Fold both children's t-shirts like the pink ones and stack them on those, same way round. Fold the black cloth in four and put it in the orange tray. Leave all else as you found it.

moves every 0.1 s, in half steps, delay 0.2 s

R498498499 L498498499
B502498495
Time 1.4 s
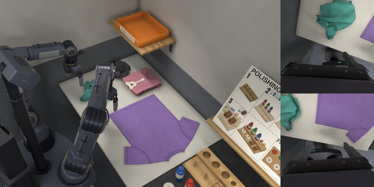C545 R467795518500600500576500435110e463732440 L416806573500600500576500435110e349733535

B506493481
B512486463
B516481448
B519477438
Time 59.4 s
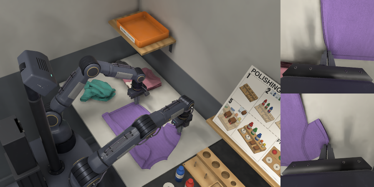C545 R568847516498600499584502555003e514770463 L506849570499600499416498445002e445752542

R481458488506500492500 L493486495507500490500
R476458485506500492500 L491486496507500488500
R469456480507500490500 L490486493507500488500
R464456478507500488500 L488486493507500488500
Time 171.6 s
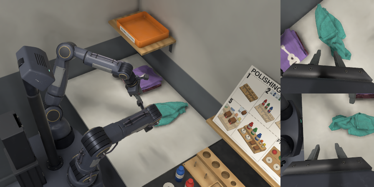C545 R510808490479591536584498555052e468733415 L511812549536593510486515402043e416743561

R486520531492502492500 L456504492499536508500
R487522534492500492500 L458506491498536510500
R487522534492500494500 L460508491498536510500
R486522537492500494497 L460510491498536510500
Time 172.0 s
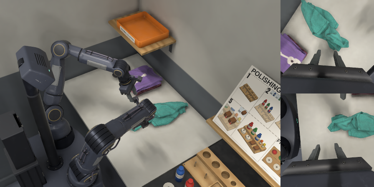C545 R508812497485594530584496554049e471733418 L501813547531595499459513409043e408743564

R484522537492500492500 L463510490498536510500
R484524537492502492500 L465514489499536508500
R486526537492502492500 L466518487497536507500
R487524536492500492500 L470518489497534507500
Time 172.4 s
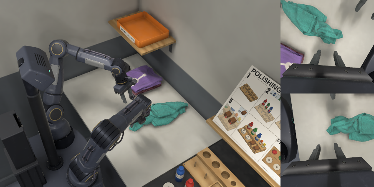C545 R505817505489596524584496554046e476734424 L494815545523597491436508423043e405743566

R490514522 L482510492499522506500
hold
hold
hold
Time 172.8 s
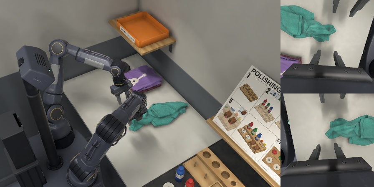C545 R503821511493598520584495554046e479735431 L489819544516598486422503438043e404745569

hold
hold
hold
L501500498
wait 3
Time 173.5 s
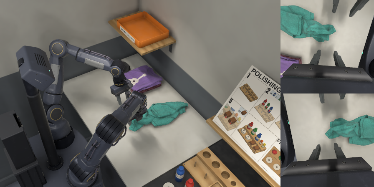C545 R503821511493598520584495554046e479735431 L489819543516598486422503438043e405745569

R504504491501494498500 L500514489510500491500
R510508482501490498500 L503528477519500482500
R512508477501488498500 L506530472522500479500
R511508479502486496500 L506528476524500480500
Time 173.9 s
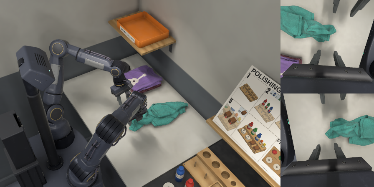C545 R503822510493598520583494556046e479735431 L489820543518598488422507438043e405745568

R510508482502486496500 L506530481524500480500
R509506484502486496500 L506530481523500477497
R508506486499486497500 L505528483523500477500
R505504489499486497500 L505526485525500478500
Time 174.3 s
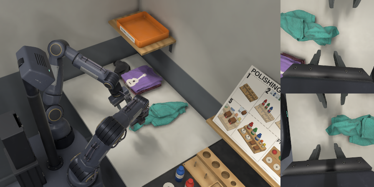C545 R506824506493598521576492564046e480735428 L491828537534594507425532441043e406740561

R503504493502486496500 L505528489524500480500e530498480
R502502494502488496500 L504526491521500481500e535502485
R500500496501492498500 L505524493513500486500
R498498499 L506524496
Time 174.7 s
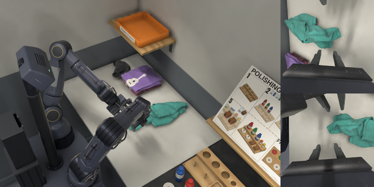C545 R507825504493598520570490571046e480735428 L492833535547586521431550448040e410739557

L506524501
L510524502
L514522504
L515522506
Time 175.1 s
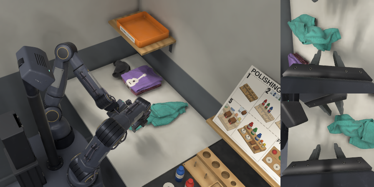C545 R508825504493598520567490573046e480735428 L494839534552582525434557451040e416741556

L516522509
L516520509
L508512506
hold
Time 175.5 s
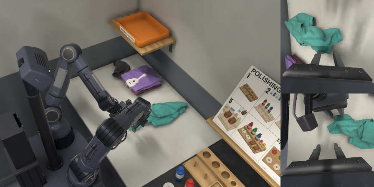C545 R508825504493598520567490573046e480735428 L497844535552582525434557451040e422744558

hold
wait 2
L500498500500500500493
L502496501500500500486
L502496501
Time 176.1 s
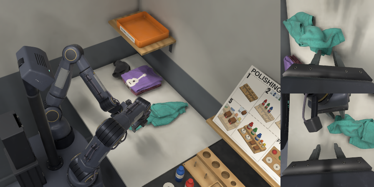C545 R508825504493598520567490573046e480735428 L498846536552582525434557451040e423745558

L501496503500500500480
L501496503
L501496503501500498493
L502496501
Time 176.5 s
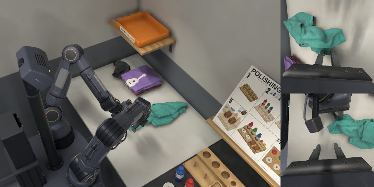C545 R508825504493598520567490573046e480735428 L499845537552582525434557451020e423745558

L502496501500500500495
L502496501
L501496503500500500495
L501496503
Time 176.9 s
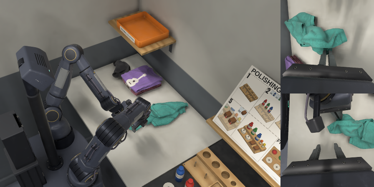C545 R508825504493598520567490573046e480735428 L500845537552582525434557451006e423745558

hold
L500498500
hold
hold
